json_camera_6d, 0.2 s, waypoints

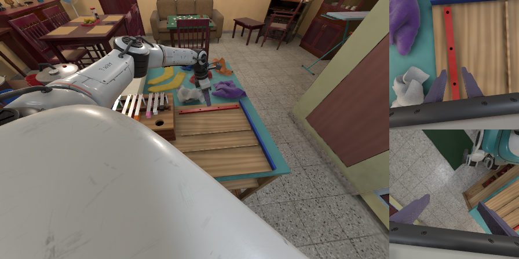R 393 146 -1, 0 62 78, -74 -52 42, 128. L 78 -166 766, 24 58 78, 19 76 -62, 40. Base. Head 42 52. Camera 586, 0 -62 -78
{"right": {"position": [0.393, 0.146, -0.001], "rotation": [-0.668, 0.584, -0.461, -0.744, -0.524, 0.415], "gripper": 0.128}, "left": {"position": [0.078, -0.166, 0.766], "rotation": [0.951, -0.298, -0.078, 0.188, 0.761, -0.621], "gripper": 0.040}, "base": [0.000, 0.000, 0.000], "head": [0.732, 0.901]}

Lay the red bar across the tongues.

{"right": {"position": [0.393, 0.146, -0.001], "rotation": [-0.668, 0.584, -0.461, -0.744, -0.524, 0.415], "gripper": 0.128}, "left": {"position": [0.092, -0.161, 0.779], "rotation": [0.956, -0.271, -0.113, 0.149, 0.778, -0.610], "gripper": 0.040}, "base": [0.000, 0.000, 0.000], "head": [0.730, 0.901]}
